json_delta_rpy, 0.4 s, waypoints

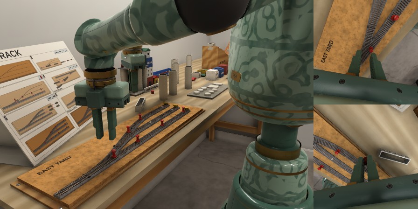R 421 -213 92, 1 -1 -100, 31 -95 1, 9. L 496 101 68, 0 0 -100, -94 33 0, 21. Base. Camera 434 662 318, -10 -94 -31, -99 11 -3

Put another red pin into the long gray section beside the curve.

{"right": {"position": {"x": -37.7, "y": 94.0, "z": -14.5}, "rotation": {"roll": 0.0, "pitch": 0.2, "yaw": 27.3}, "grip": 0.00}, "left": {"position": {"x": 0.0, "y": 0.1, "z": 0.0}}}
